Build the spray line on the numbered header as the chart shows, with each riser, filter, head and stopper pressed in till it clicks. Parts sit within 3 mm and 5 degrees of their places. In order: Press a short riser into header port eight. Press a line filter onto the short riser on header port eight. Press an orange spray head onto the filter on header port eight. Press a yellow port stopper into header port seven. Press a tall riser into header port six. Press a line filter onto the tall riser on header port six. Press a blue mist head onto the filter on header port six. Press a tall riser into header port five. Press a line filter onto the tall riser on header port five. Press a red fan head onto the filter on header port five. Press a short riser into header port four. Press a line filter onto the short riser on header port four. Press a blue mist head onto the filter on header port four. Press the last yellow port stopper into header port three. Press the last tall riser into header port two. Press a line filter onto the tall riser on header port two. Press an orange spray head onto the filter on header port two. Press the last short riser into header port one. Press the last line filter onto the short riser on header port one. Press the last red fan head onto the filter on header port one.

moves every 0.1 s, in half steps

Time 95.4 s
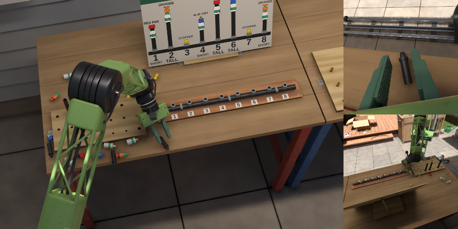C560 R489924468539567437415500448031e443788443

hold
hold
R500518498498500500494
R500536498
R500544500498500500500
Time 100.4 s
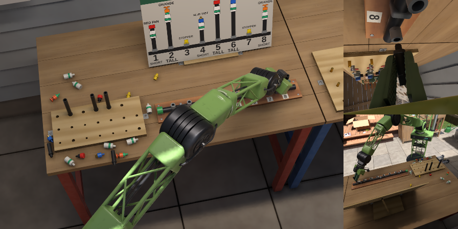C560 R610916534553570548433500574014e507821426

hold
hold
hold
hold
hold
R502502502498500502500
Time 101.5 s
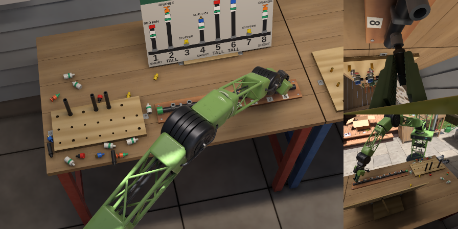C560 R610919534551572546433500574014e508824427

R500512500
R500512500
R500510500
R500514500
R500520500
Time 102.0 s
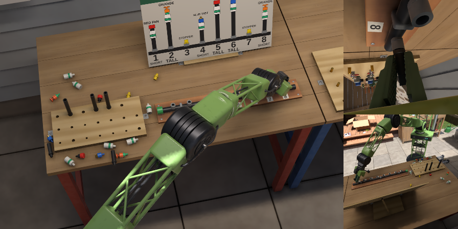C560 R610920534551572547433500574014e508825427

R500524500
R500502502500500500500
hold
R500502500
R500502500500500500500
hold
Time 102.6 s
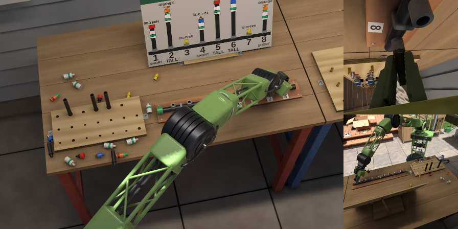C560 R610921534551572546433500574014e508825427

hold
R500502502500500500517
hold
R500502500
hold
hold
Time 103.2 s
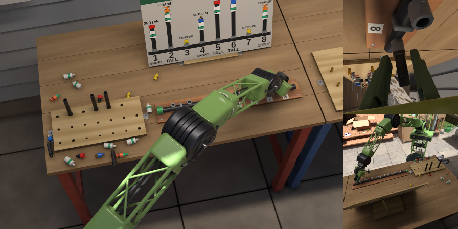C560 R610921534551572546433500574031e508825427

R494490494
R481474483500500500506
R469460478500502502500
R459460476502504508500
R437468481505510518500
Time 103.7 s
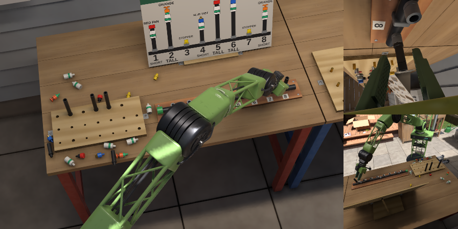C560 R604914530550573546434497575037e504813424

R411472487512518531500
R394482495514524541500
R392492498516528545500
R390500502516528547500
R388502502516528547500
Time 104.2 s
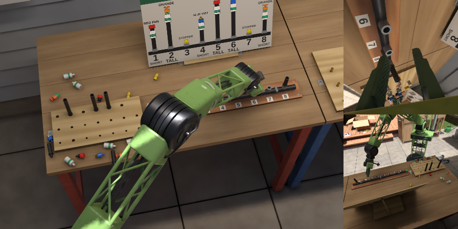C560 R577910528533582548460466585037e494797422

R386504502514530547500
R386504500514530547500
R386506498514530547500
R384504496512530547500
R384506494510530548500
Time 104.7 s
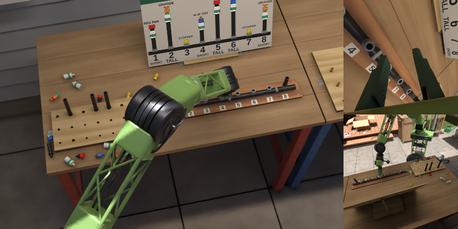C560 R545911527511584553505446584037e484786421

R385506492510532548500
R385506490510532548500
R387506490508534546500
R391508488506534546500
R389512488506534546500
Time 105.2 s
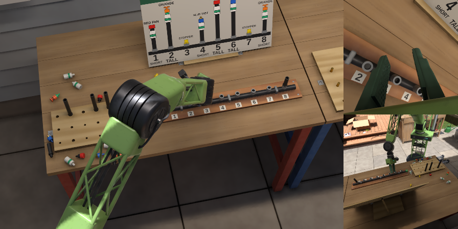C560 R514912524494580560553452570037e474777420

R393514484506536544500
R397516481504538542500
R399522479502538542500
R403526475500538540500
R411528475500536536500
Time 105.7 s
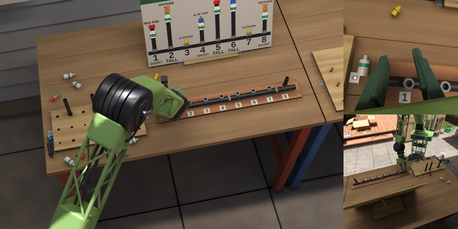C560 R485917518486574566588479542037e464773422

R421528476500534532500
R435526481499528526500
R451518487499520520500
R472510491499512512500
R490506495
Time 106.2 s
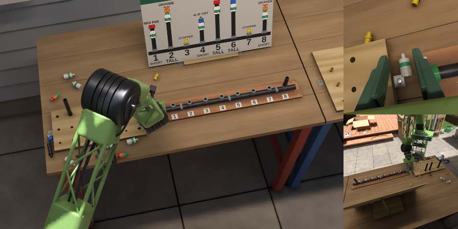C560 R470923514487571569598500519037e457773426

hold
R500500500500500500500
hold
R500500500500500500491
R500504502
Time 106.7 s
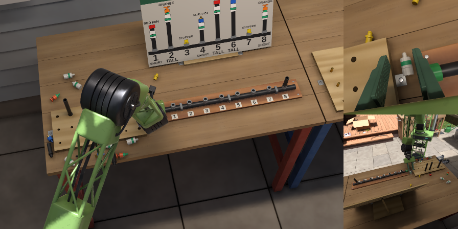C560 R469923513487571569598500519035e457773426

R500508502
R500510500
R500510500
R500510500
R500512500
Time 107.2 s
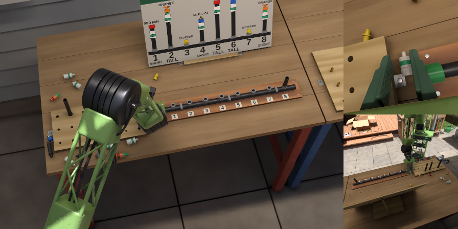C560 R469926514487571569598500519028e457775428

R500512500
R500512500
R500512500
R500512500
R500510500
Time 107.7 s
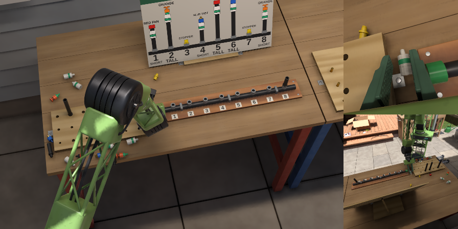C560 R469929513487571569598500519028e458778429

R500510500
R500510500
R500512500
R500512500
R500512500
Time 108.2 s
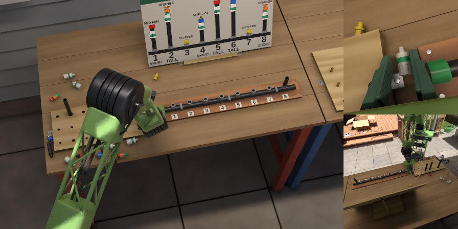C560 R469932514487571569598500519028e459780431

R500512500
R500508500
R500504500
hold
hold
R500500500500500500472
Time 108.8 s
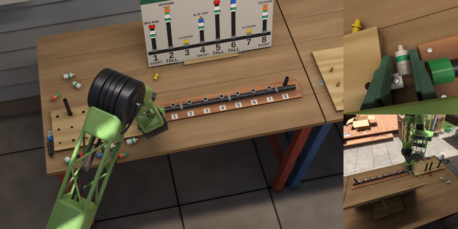C560 R469934514487571569598500519028e460781432

hold
hold
hold
hold
hold
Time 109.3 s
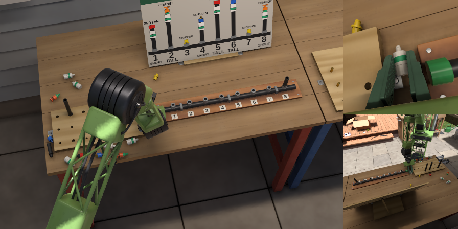C560 R470934514487571569598500519019e460781432

R498494498
R498484498
R500464500
R500442500
R500444500
